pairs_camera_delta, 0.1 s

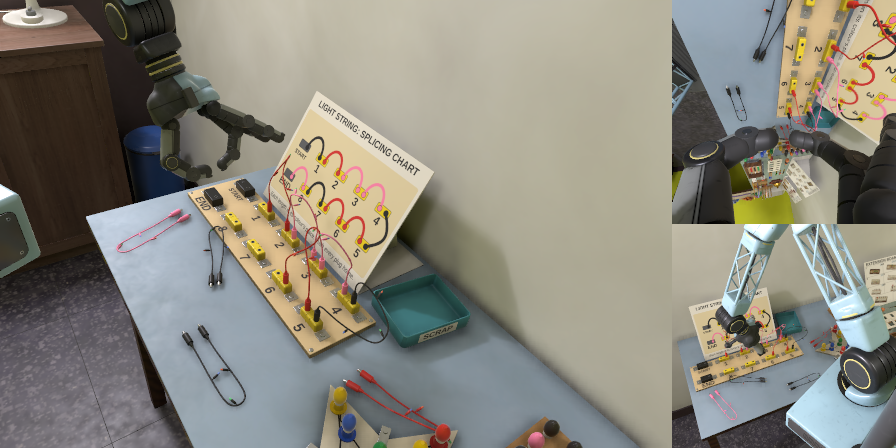R -215 -95 884, 34 86 38, 78 -49 39, 12, tips 0 -19 158, 30 124 157, 0 16 160, -30 125 157. Base. Camera 751, 9 -79 -61

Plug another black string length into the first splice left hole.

position x=-8 y=+36 z=+30 rotation rx=+4.6 ry=+10.1 rz=+8.9 grip=+1 thumb thumb_x=+0 thumb_y=+0 thumb_z=+0 middle middle_x=+0 middle_y=+0 middle_z=+0 ring ring_x=+0 ring_y=+0 ring_z=+1 | base forward=+0 left=+0 turn_left=+0.0
